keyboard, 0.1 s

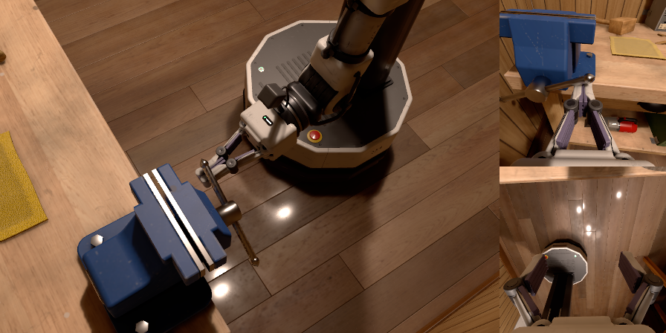R -353 554 884, 0 100 0, -54 0 84, 96. L -17 620 322, -77 22 -59, -61 0 79, 0. Camera 1553, 6 88 48, 100 -7 0

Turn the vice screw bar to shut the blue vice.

L> d8 r15 s13
